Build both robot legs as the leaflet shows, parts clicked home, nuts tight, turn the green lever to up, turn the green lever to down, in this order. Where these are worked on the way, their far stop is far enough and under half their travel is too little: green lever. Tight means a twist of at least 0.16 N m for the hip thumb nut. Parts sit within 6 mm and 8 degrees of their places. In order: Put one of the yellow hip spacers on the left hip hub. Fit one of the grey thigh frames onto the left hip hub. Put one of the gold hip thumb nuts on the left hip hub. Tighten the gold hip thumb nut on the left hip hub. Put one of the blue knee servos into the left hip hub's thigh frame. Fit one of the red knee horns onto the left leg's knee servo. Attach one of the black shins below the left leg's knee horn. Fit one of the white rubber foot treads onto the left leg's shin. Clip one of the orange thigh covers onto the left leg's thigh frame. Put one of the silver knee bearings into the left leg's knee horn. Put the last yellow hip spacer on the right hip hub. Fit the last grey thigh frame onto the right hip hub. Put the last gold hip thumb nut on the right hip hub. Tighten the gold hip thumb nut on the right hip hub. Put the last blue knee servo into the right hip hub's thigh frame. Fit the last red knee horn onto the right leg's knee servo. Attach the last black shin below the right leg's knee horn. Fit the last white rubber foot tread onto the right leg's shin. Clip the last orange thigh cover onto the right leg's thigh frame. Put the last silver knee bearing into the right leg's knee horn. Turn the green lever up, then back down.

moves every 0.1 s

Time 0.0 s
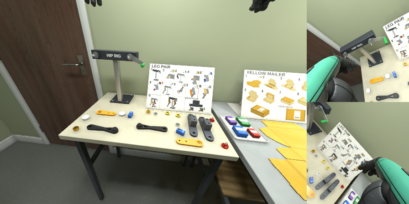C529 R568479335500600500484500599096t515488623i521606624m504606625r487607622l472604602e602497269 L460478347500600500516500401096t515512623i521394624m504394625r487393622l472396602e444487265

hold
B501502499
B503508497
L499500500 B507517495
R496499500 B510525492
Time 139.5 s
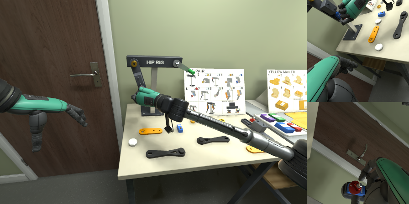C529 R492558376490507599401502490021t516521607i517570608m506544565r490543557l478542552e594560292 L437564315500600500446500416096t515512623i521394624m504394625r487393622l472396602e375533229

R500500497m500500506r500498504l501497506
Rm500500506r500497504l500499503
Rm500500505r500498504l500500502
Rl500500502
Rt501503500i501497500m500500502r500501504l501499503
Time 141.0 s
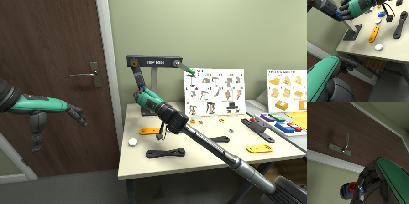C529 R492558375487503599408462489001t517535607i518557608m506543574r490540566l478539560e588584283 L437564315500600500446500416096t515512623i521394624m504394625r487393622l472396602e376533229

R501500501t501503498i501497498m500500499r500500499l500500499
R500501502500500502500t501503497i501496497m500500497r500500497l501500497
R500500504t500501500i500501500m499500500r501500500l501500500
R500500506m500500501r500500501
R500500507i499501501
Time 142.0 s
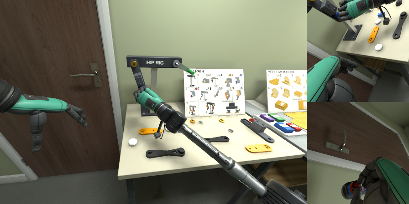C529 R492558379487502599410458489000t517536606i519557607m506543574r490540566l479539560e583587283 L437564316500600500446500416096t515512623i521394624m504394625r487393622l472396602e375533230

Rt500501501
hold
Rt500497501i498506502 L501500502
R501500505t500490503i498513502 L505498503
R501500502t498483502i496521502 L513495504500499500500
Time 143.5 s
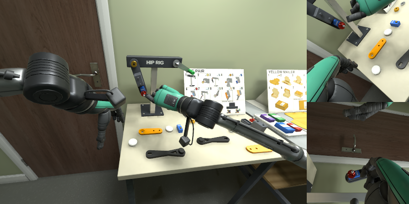C529 R511558360489545588406465506030t516516607i516578607m506543574r490540566l479539560e610562278 L470565322500600499476499403096t515512623i521394624m504394625r487393622l472396602e390522257

R544492487472500495500
R544493489472500496500
R544492489472500496500
R547492489469499495500
R549493489467498495500
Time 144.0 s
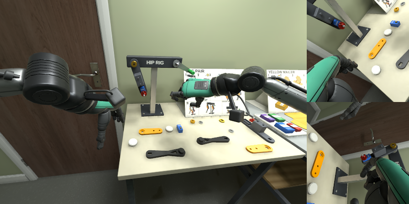C529 R536556352494585553404481519030t516516607i516578607m506543574r490540566l479539560e619545269 L470565322500600499476499403096t515512623i521394624m504394625r487393622l472396602e390522257

R549496488466498496500
R547499487467498496500
R539503485470498496500
R528506485475499496500
R517508487485500497500
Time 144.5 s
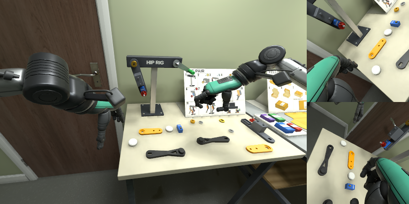C529 R556558343499600504402498521030t516516607i516578607m506543574r490540566l479539560e618543272 L470565322500600499476499403096t515512623i521394624m504394625r487393622l472396602e390522257

R509507490493500498500
R504504494
hold
hold
hold
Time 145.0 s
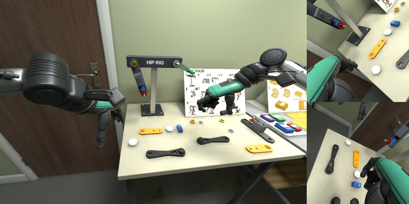C529 R558560340500600500402500521030t516516607i516578607m506543574r490540566l479539560e619543271 L470565322500600499476499403096t515512623i521394624m504394625r487393622l472396602e390522257

R500500500
hold
Lr500502500
Li501500500m501500500r500520501l501508504
Li502500500r501552487l503537506
Li502500500m502500500r502562457l507561486
Lr502541447l506553460
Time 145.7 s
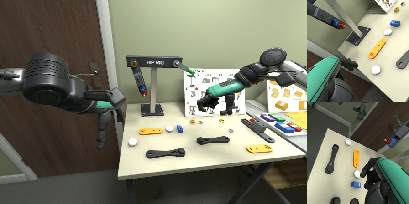C529 R558560341500600500402500521030t516516607i516578607m506543574r490540566l479539560e618543271 L470565322500600499476499403096t515512623i523395624m506394625r489456593l476449600e390522257

Ll505526456
Lr501501488l501503474
Lr500500498l500500492
L500500500r500500498l500500498
L502502501500499501500r500500498l500500498
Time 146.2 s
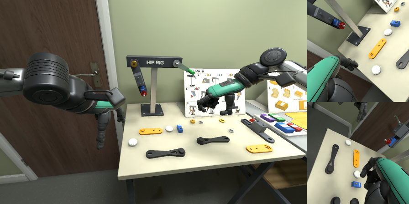C529 R558560341500600500402500521030t516516607i516578607m506543574r490540566l479539560e619543271 L470565322500600500476499403096t515512623i523394624m506394625r490460568l479462563e390522257

Re500501500 L506506504500498502500r500500498e507505511
L513510508500497504500r500500498l500500498e513511521
Re501497499 L521515511501495505500l500500498e523518531
L529518513501493504500e529525536
L536519511502491502500e536532537
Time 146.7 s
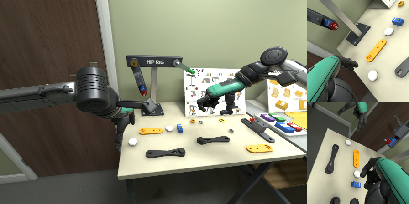C529 R558560340500600500402500521030t516516607i516578607m506543574r490540566l479539560e619542271 L481572327493600500486499401096t515512623i523394624m506394625r490460566l478461560e399529269

L541519508502490500500e540539534
L542517505502489498500e542541528
L538515501501488496500e541540521
L532511498500489496500e535535513
L523507497500492496500e527526507
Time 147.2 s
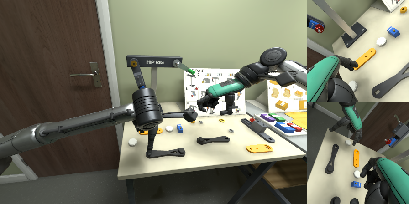C529 R558560340500600500402500521030t516516607i516578607m506543574r490540566l479539560e619542271 L501581329498600500506500400096t515512623i523394624m506394625r490460566l478461560e421550283

L514504497500495497500e516516503
hold
hold
hold
hold
L500502500t500495501i500508501m500505500
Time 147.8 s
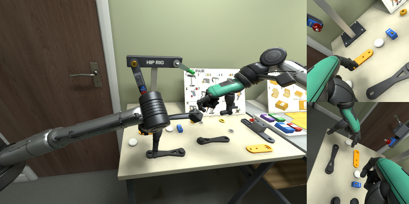C529 R558560340500600500402500521030t516516607i516578607m506543574r490540566l479539560e619542271 L503581329500600500509500400096t515512623i523395624m506394625r490460566l478461560e425554284

L500504500t500490501i500514501m500511500
L499505499t500489501i501514501m500512500
L499505499500499500500t500487500i501511500m500512500
L499506500t500488500i500511500m500512500
L500507500t500488500i500511500m500512500
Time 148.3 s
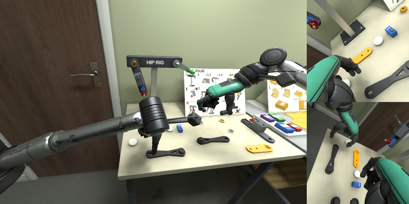C529 R558560340500600500402500521030t516516607i516578607m506543574r490540566l479539560e619542271 L503585329500600500510500401064t515493624i524416626m506413625r490460566l478461560e424555284

L499508500t500488500i500504500m500512500
L499508500t500495500i500505500m500505500
L499508500501500500500t500497500m500504500
L500509499t500498500i500503500
L500509499t501483498i499508499m500509498r500499498l501499498
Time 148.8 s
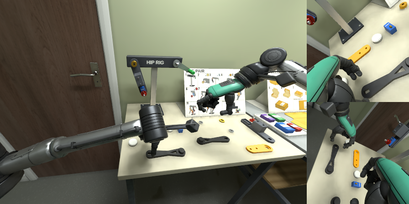C529 R558560340500600500402500521030t516516607i516578607m506543574r490540566l479539560e619542271 L503590328500600501510501401047t515484624i524423626m506422625r490460566l478461560e424558283

L499509500t500498500i500502500m500501500r500499500l501500500
L499508500i500498500r500500501
L500508500
L500508500
L500507500
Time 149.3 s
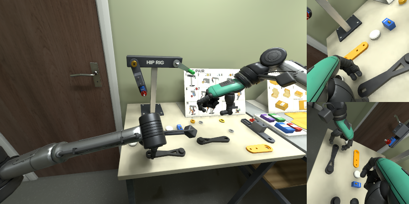C529 R558560340500600500402500521030t516516607i516578607m506543574r490540566l479539560e619542271 L502594329500600500510500401045t515483624i524423625m506423625r490460566l479461560e423560282

L500506499t500501500
L500506499
L500505500
L500504500
L500502500
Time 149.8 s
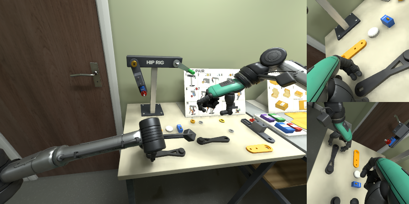C529 R558560340500600500402500521030t516516607i516578607m506543574r490540566l479539560e619542271 L502597329500600500510500401046t515484624i524422625m506423625r490460566l479461560e423561281

hold
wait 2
L500502500
L500504500
L500505499
L500505499
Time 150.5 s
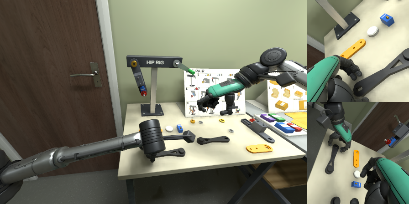C529 R558560340500600500402500521030t516516607i516578607m506543574r490540566l479539560e619542271 L502599329500600500510500401046t515484624i524422625m506423625r490460566l479461560e423562281

L500505500
L500505500
L500500500
hold
L500500500m500499500
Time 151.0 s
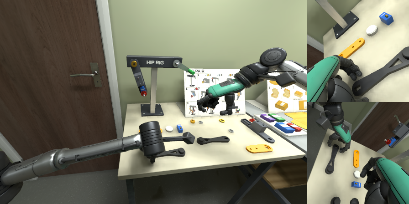C529 R558560341500600500402500521030t516516607i516578607m506543574r490540566l479539560e619542271 L502600329500600500510500400046t515484624i524423625m506423625r490460566l479461560e423563281

hold
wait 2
Lt500498500i500502500m500501500
Lt500495500i500505500m500505500
hold
Lt500495500i500505500m500505500
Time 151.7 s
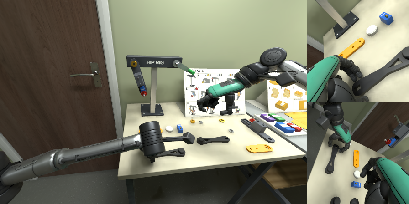C529 R558560341500600500402500521030t516516607i516578607m506543574r490540566l479539560e619542271 L502600329500600500510500400039t515480624i524427625m506427625r490460566l479461560e423563281

L500501500t500496500i500505500m500505500
Lt500496500i500505500m500505500
Lt500495500i500505500m500505500
Lt500495500i500505500m500505500
Lt500494500i500505500m500505500
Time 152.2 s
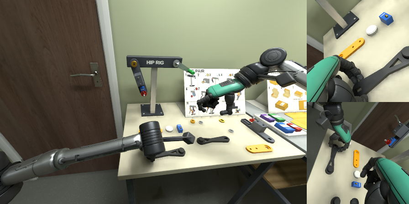C529 R558560341500600500402500521030t516516607i516578607m506543574r490540566l479539560e619542271 L502600329500600500510500400029t515478625i524434626m506434626r490460566l479461560e423563281

L500500500t500499500i500505500m501500500
Lt500494499i500502499m500502499r500500499l500500499
L500501500t501482495i499507497m500507496r500500497l500500498
Lt503470491i498512496m499513495l500500497
Lt503467488i498515495m499515494r500500497
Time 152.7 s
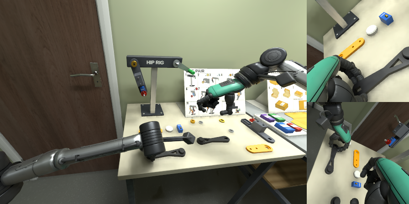C529 R558560341500600500402500521030t516516607i516578607m506543574r490540566l479539560e619542271 L502600328500600500510500400025t515475624i524436625m506435625r490460564l479461558e423563281

Lr500500497l501500497
Li498516495m499515494r500500497
Lt503469489r500500497l501499498
Lr500500497l500499498
hold
L500499500r500499497l500500498
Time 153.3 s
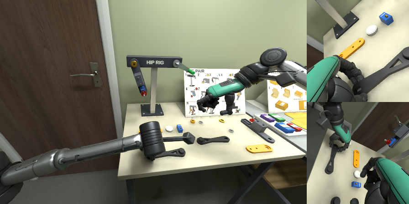C529 R558560341500600500402500521030t516516607i516578607m506543574r490540566l479539560e619542271 L502600329500600500510500401024t515475624i524436625m505435625r490460559l479460554e423563281

L499493502
L499485506l500499498
L498471511506508501500
L497457516513517503500i497516494r499499499
L495453519519524506500e479476497
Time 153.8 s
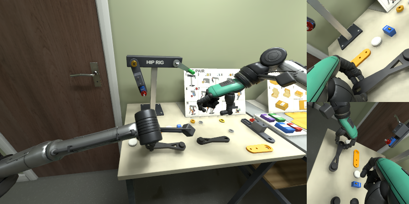C529 R558560340500600500402500521030t516516607i516578607m506543574r490540566l479539560e619542271 L501588334498600510498510401024t515475624i524436626m505435625r490459557l478459552e420558282

L495457519522528509500e474477493
L495464518523529511500r500498499l500499499e474482490
L495470517522528513500e475485489
L494475516522527516500e478486489
L494478516522526519500
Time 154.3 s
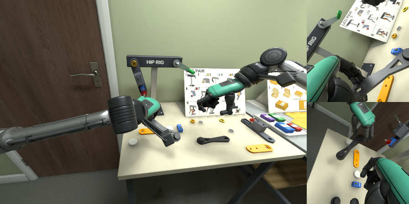C529 R558560340500600500402500521030t516516607i516578607m506543574r490540566l479539560e619542271 L499568345492586551444539427024t515475624i523436625m505435625r490457556l478458551e408547277

L495482515521525521500
L495485515521523523500
L494488514521520525500
L494490514521518526500e494481495
L495493514520516528500
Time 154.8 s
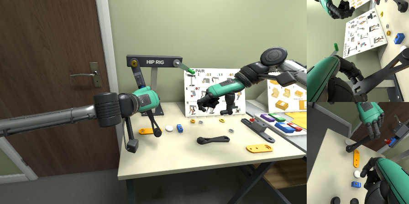C529 R558560340500600500402500521030t516516607i516578607m506543574r490540566l479539560e619542271 L496559354488553584407523472024t515475624i523436625m505435625r490457555l478458551e402538273

L496495512520514530500
L496498511520511531500
L496501511519508531500
L496505509517505529500
L497507506514503525500
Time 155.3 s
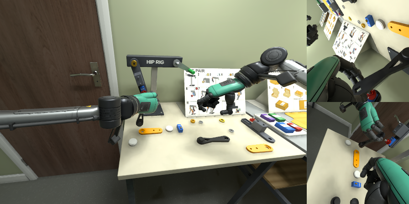C529 R558560340500600500402500521030t516516607i516578607m506543574r490540566l479539560e619542271 L493557361486512598404473490024t515475624i523436625m505435625r490457555l478458551e404530274

L498508503509502516500
L500508501505501508500e504498502
L500506500502500504500e504498502
hold
hold
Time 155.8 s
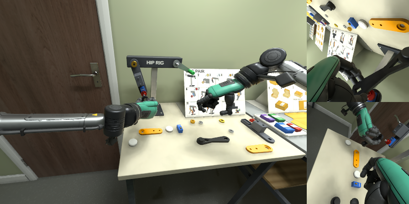C529 R558560341500600500402500521030t516516607i516578607m506543574r490540566l479539560e619542271 L493561362487500599410458488024t515475624i523436625m505435625r490457555l478458551e406530275

hold
L498498506501499501500
L496496512502498501500
L497497513501499501500
L498499510
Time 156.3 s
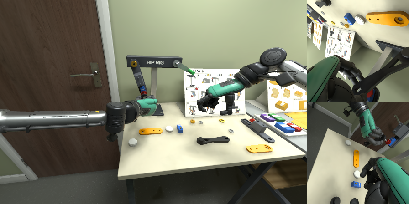C529 R558560341500600500402500521030t516516607i516578607m506543574r490540566l479539560e619542271 L492560366485498599411457486024t515475624i523436625m505435625r490457555l478458551e407530276

hold
L500500501
hold
L500499500
hold
L500499500
L500500501
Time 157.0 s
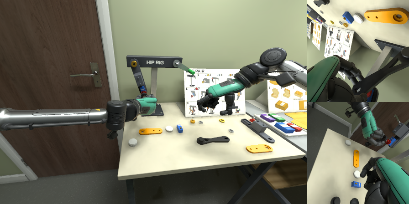C529 R558560341500600500402500521030t516516607i516578607m506543574r490540566l479539560e619542271 L492560368485499599411457486024t515475624i523436625m505435625r490457555l478458551e408530276

L500500502
L500500503
L500499504
L500499504
L500499504
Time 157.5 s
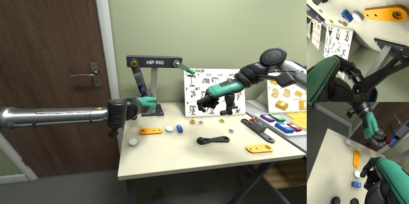C529 R558560341500600500402500521030t516516607i516578607m506543574r490540566l479539560e619542271 L492560370485499599411457486024t515475624i523436625m505435625r490457555l478458551e409530277

L499500504
L499500504
L499500504
L499499503
L499499504
